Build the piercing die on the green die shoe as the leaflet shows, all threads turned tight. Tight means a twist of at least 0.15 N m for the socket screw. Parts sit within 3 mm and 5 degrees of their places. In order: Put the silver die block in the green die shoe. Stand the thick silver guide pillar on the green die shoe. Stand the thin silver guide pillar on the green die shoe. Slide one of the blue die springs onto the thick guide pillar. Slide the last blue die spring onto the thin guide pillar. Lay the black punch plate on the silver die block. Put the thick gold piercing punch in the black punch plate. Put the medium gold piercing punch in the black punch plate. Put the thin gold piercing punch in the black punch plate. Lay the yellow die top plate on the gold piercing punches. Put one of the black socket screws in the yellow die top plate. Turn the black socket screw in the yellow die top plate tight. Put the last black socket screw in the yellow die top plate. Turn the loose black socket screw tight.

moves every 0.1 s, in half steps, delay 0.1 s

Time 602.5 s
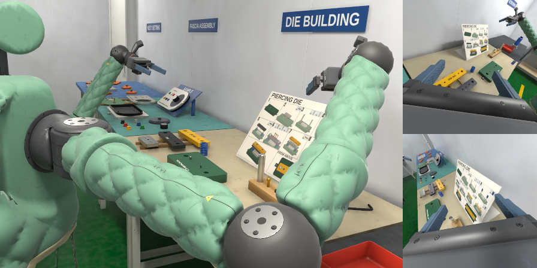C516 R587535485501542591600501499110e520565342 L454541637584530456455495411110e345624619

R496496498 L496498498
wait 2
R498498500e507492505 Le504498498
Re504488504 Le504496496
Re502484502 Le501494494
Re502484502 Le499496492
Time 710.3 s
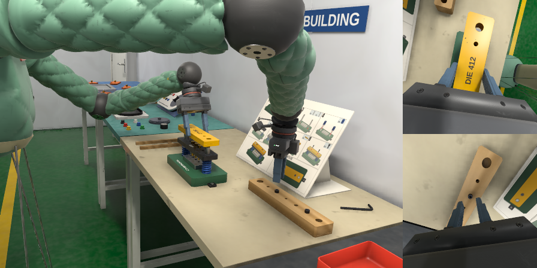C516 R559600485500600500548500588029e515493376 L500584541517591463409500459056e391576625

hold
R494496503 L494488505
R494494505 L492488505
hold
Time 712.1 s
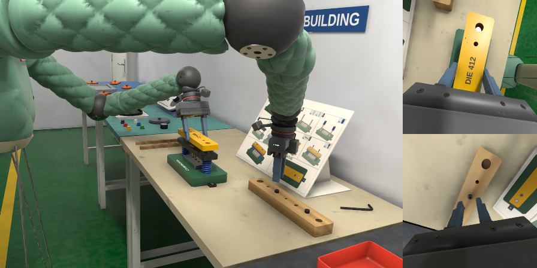C516 R558599486500600500548500588029e515493377 L499588541517591463408500460056e388578626

L496500502
L496498502
L496500502
L496498500
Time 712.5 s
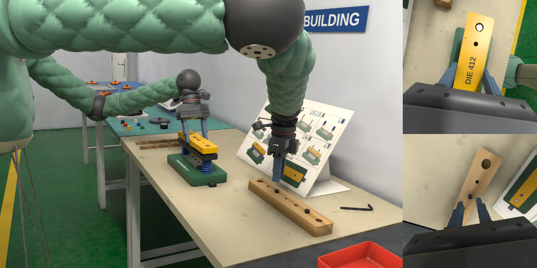C516 R558599486500600500548500588029e515493377 L499590542517591463408500460056e387579625

L496498502
L496496502
hold
hold
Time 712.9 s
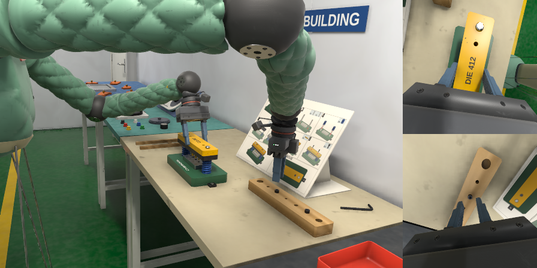C516 R558599486500600500548500588029e515493377 L499592541516591462408500460056e387579625

L496488502
hold
hold
hold
hold
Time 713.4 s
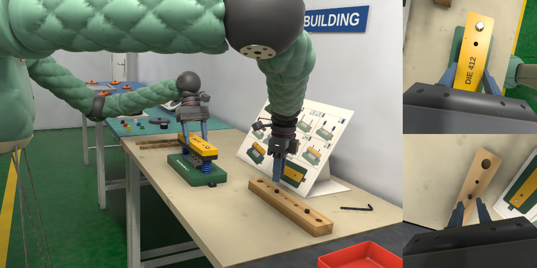C516 R558599486500600500548500588029e515493377 L499592542516591462408500460056e387579625

hold
hold
L496488502
L496496500500500500518
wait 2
R498498500
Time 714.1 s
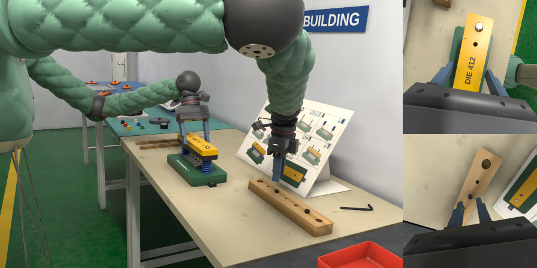C516 R558599486500600500548500588029e515493377 L499591541516591463408500460074e387579625

hold
R498508500 L497488506
R498520500500498500500 L493470515500498500500
R498532500 L481454536500492500500
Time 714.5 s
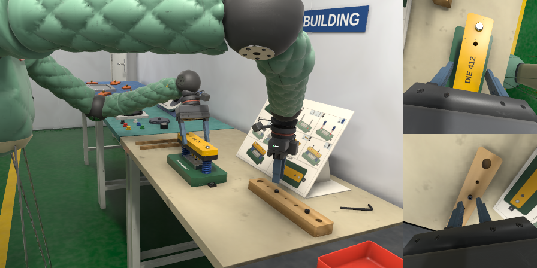C516 R558601486500600500548500588029e515493377 L499590542516591462409500460074e387579625

R498536502 L467446555500482500497
R496530502 L455448571500472500500
R496520500 L448454581500466500500
R496508500500500498500 L446462584500464500500e429488539
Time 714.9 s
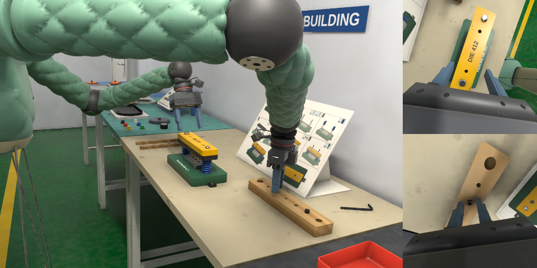C516 R558609486500600500547500588029e516498379 L490579556523591466418500443071e376573635

L446466584500462500496
L448468583500460500500
L448468583500462500500
L448468583500462502500
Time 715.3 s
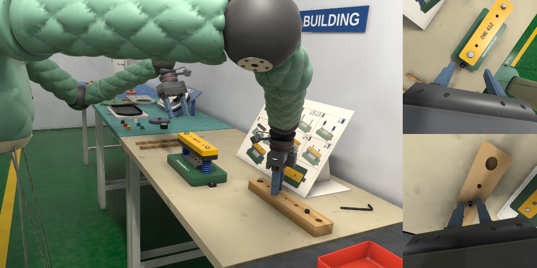C516 R558609486500600500547500588029e516498379 L481573571531591473434500425067e363571641

L448468583500462502496
L446468586500460500500
L444468584500460500500
L446470582500462500500
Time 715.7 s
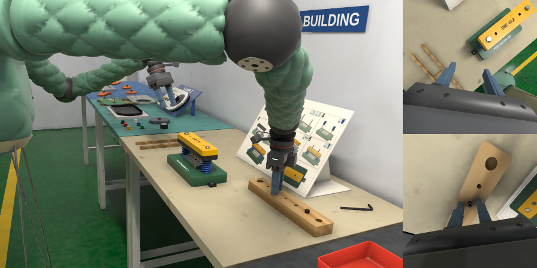C516 R558609486500600500547500588029e516498379 L470567589537591482457500410063e346564649

L450470581500464500500
R500498498 L459480570500468500500
L466488560500472500497e458484506
L480502540500480502500
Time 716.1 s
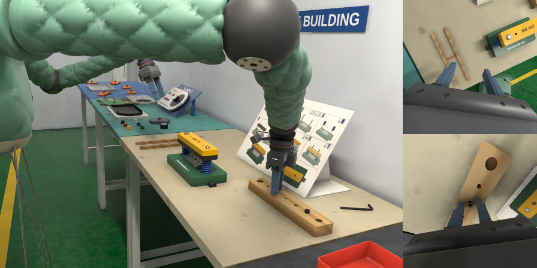C516 R558609486500600500547500588029e516498379 L459562606541591492483499401062e327555654

L490510525502486502500
L497508510
hold
hold
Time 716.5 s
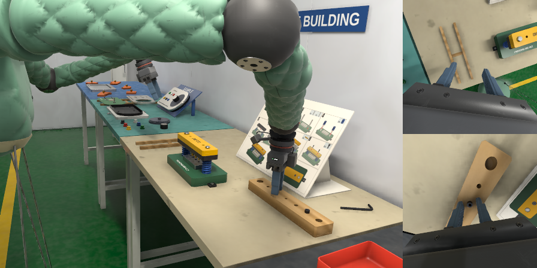C516 R558609486500600500547500588029e516498379 L458564610540592496489500401060e324555654

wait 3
L500498498
R500498496 L500498496
L499498494
hold
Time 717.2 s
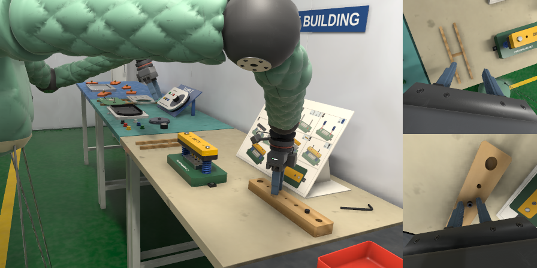C516 R558609486500600500547500588029e516498379 L458564609540592496489500401060e325555654

hold
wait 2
R500496500500500500471
hold
hold
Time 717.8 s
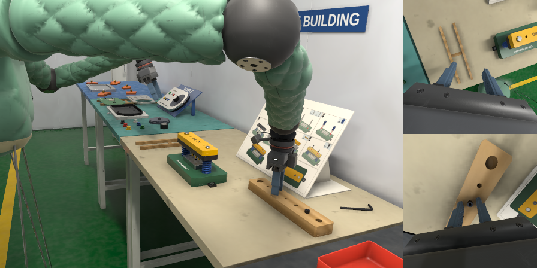C516 R559609486500600500547500588019e516498379 L458564609540592496489500401060e325555654

hold
R498494498
R498480498
R498464498
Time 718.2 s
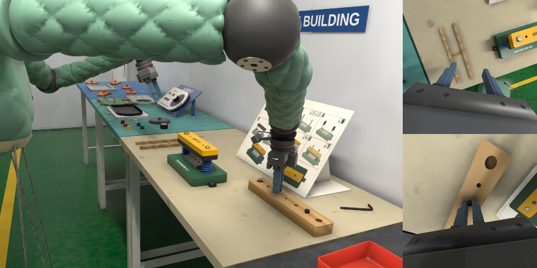C516 R559608486500600500547500588012e516498379 L459564609540592496489500401060e325555654

R494452503500498500500e503482510
R487446509500492500500e503478512
R471444529500480500500e506478522
R454448547500468500500
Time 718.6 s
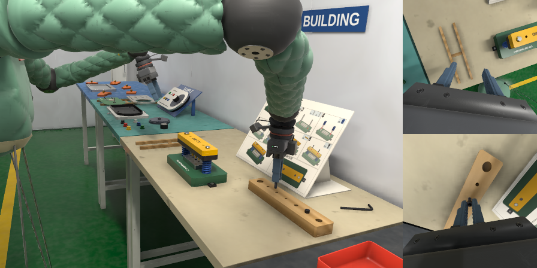C516 R556598488500600500541500591012e516492378 L458564609540592496489500401060e325555654

R444452560498462500500
R440460562498460500500
R440464562500460500500
R442468560500460502500e515490555
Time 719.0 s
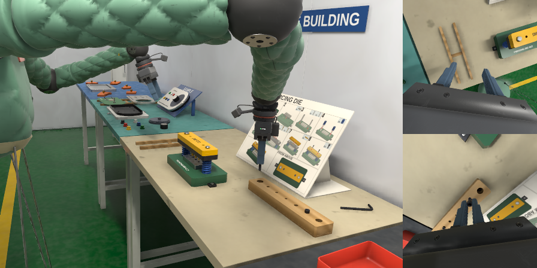C516 R544590501501600499514500599012e518489385 L458564609540592496489500401060e325555654

R442468560500460502500e513484555
R441468558500460500500e514490559
R440470560500460500500e512490557
R442466560502460500500
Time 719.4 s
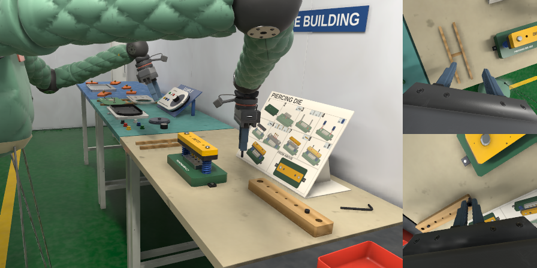C516 R532583514500600499484501599012e520485396 L458564609540591496489500401060e325555654

R441470558500460502500
R441466558500460502500
R441468558500462500500
R441470558502462500500e508492565
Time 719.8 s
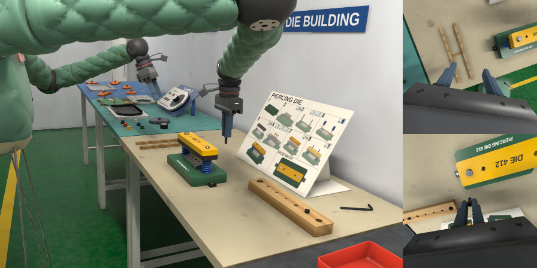C516 R520577527500600499457500590012e521482406 L458564609540592496489500401060e325556654

R440472560502460500500e507490570
R442474560500460500500e505492574
R441480558500460500500e503500574
R443482558500460500500e501502576
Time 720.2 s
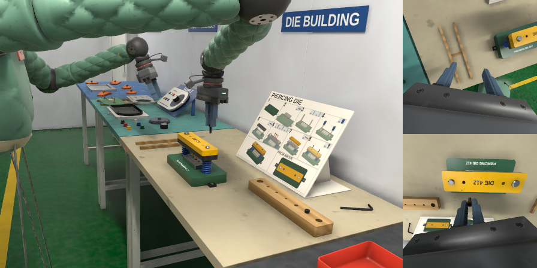C516 R507573540500600500433501574012e522479419 L458564609540592496489500401060e325555654

R442490560500460502500e501506574
R445502556500462502500
R454518547502468500500
R463534536502474500500
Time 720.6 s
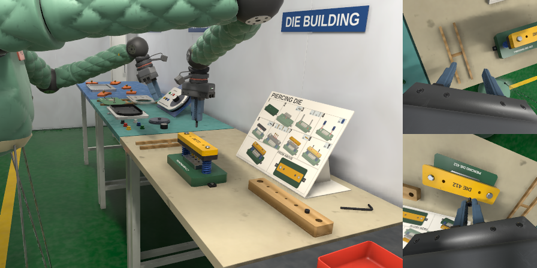C516 R496574552500600500415500553012e521480433 L458564609540592496489500401060e325555654

R478536518502484500500
R489530507
R496516498
hold
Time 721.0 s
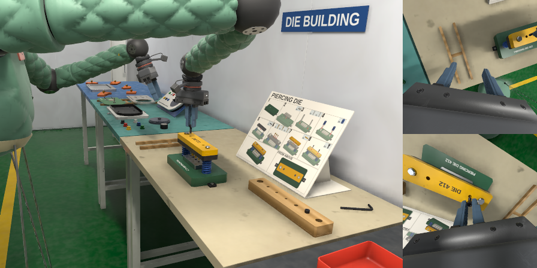C516 R493580555500600500412500547012e521485438 L458564609540592496489500401060e325555654

hold
hold
R500498498
R500500498
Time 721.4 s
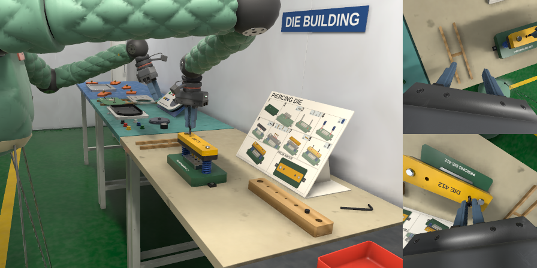C516 R493580555500600500412500547012e521485438 L458564609540591496489500401060e325555654

R500504496
R500506496
R500508496
R500508498
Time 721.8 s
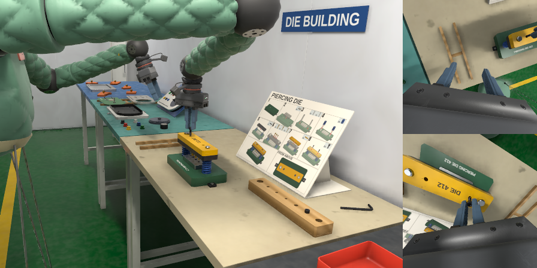C516 R493582555500600500412500547012e521486438 L458564609540592496489500401060e325555654

R498508498
R498506498
R498508496
R500508496
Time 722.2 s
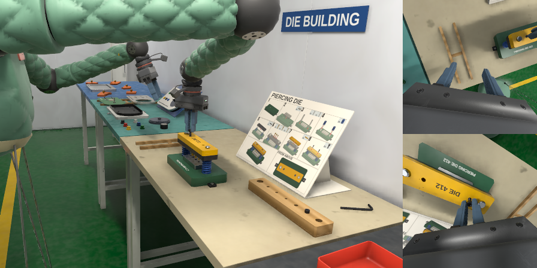C516 R493584555500600500412500547012e522487438 L458564609540591496489500401060e325555654

R500508498
R500506498e498506518
R498508498e499508514
R498506496
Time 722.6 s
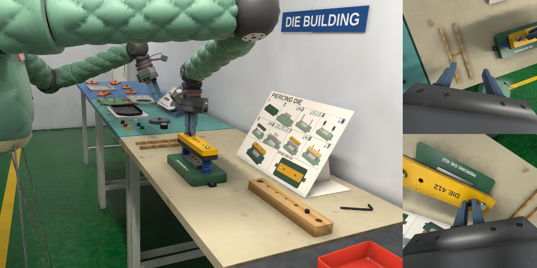C516 R493586555500600500412500547012e521487439 L458564609540592496489500401060e325555654

R498506496
R498502496498500500500
hold
hold
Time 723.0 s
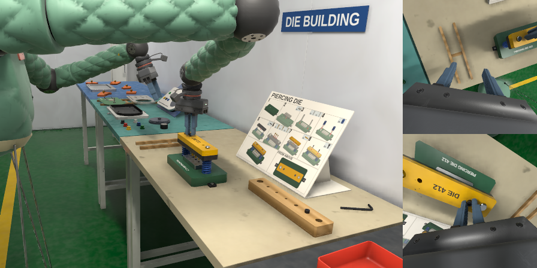C516 R493587555500600500412500547012e521488439 L458564609540591496489500401060e325555654

R498502496500546500500
R498502496500592500500
R498502496500612500500e499504510
R498502496500612500500 L500496498
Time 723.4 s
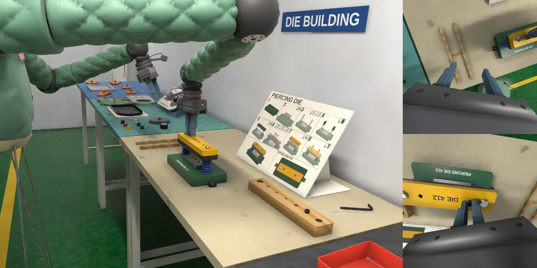C516 R493587555500600500446500584012e521488439 L458564609540592496489500401060e325555654

R498502496500614500500
R498502496500616500500
R498502496500618500500e499506512
R498502498500618500500
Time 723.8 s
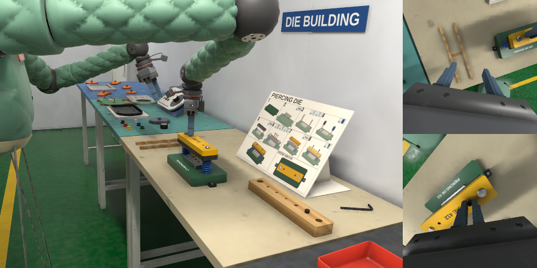C516 R493587554500600500515500599012e521488439 L458564609540591496489500401060e325555654

R498502498500614500500
R498500498500616500500e499510512
R498500498500616500500
R498500500500616500500e499506512
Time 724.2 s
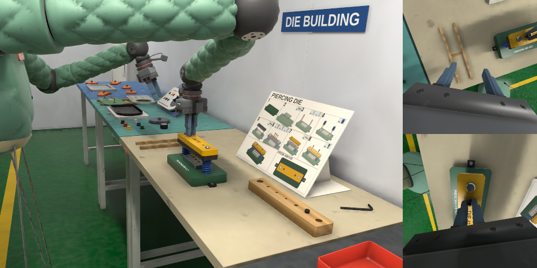C516 R493587554500600499583500556012e521487439 L458564609540592496489500401060e325555654

R498500500502616500500
R498500500502616498500e499504510
R498500500500616498500
R500500500500616500500
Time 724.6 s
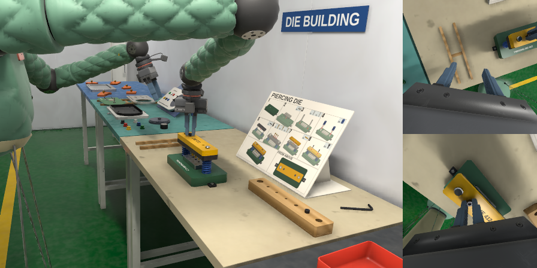C516 R493587554500600499594500467012e521486440 L458564609540592496489500401060e325555654

R500500500502616500500e499504510
R500500500502616498500
R500500500500618498500
R500500500500614498500
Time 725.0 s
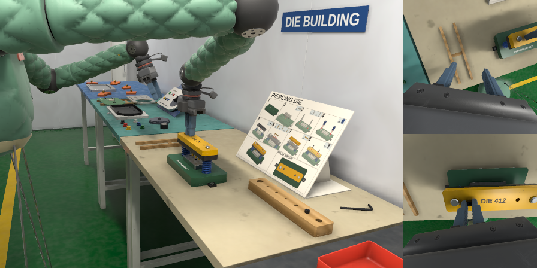C516 R493587554500600499549500413012e521485440 L458564609540591496489500401060e325555654

R502500500500616498500e499504512
R502500500500616498500
R502500498500616498500e499500510
R502500498502612498500
